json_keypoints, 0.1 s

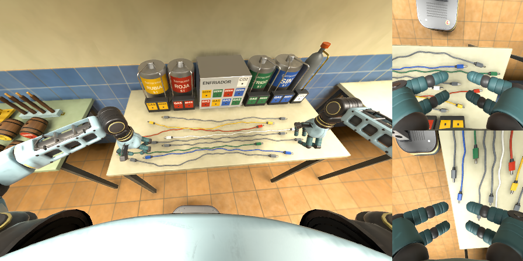R 435 -499 170, -1 0 -100, 100 -4 -1, 25, tips 19 -21 109, 19 21 109, -19 21 109, -19 -21 109. L 373 257 178, 0 0 -100, -10 99 0, 26, tips 19 21 109, 19 -21 109, -19 -21 109, -19 21 109. Base. Head 0 56. Camera 122 -1 717, 56 0 -83, 0 -100 0
{"right": {"points": [435.7, -499.2, 289.5, 412.0, -498.0, 169.8, 457.2, -499.6, 169.3], "thumb": [18.6, -20.8, 108.9], "index": [18.6, 20.6, 109.1], "middle": [-18.6, 20.6, 109.1], "ring": [-18.6, -20.6, 109.1]}, "left": {"points": [372.9, 256.5, 298.2, 370.7, 280.2, 178.3, 375.4, 234.0, 178.1], "thumb": [18.6, 21.4, 109.3], "index": [18.6, -21.3, 108.9], "middle": [-18.6, -21.2, 108.7], "ring": [-18.6, 21.3, 108.8]}, "base": [0.0, 0.0, 0.000], "head": [0.000, 0.977]}

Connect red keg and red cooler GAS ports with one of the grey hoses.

{"right": {"points": [436.6, -499.1, 289.2, 412.8, -497.9, 169.4, 458.1, -499.5, 169.0], "thumb": [18.6, -20.8, 109.0], "index": [18.6, 20.9, 109.2], "middle": [-18.6, 20.9, 109.2], "ring": [-18.6, -20.9, 109.2]}, "left": {"points": [373.9, 256.6, 297.9, 371.5, 280.2, 178.0, 376.2, 234.1, 177.7], "thumb": [18.6, 21.5, 109.4], "index": [18.6, -20.8, 108.5], "middle": [-18.6, -21.2, 108.9], "ring": [-18.6, 20.9, 108.5]}, "base": [45.3, -13.1, 0.014]}
